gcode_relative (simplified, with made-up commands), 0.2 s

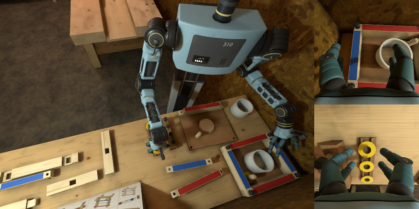R 412 -187 74, -1 0 -100, 37 -93 0, 58, tips 19 -37 131, 19 37 131, -19 37 131, -19 -37 131. L 379 480 154, 65 28 -71, 39 -92 0, 112, tips 19 66 131, 19 -66 131, -19 -66 131, -19 66 131. Base. Camera 615 -203 906, -50 -1 -86, -8 100 4

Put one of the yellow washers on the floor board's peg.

T1 G91 G1 X-1.0 Y-0.2 Z-5.0 A0.0 B0.0 C0.0 S57.8
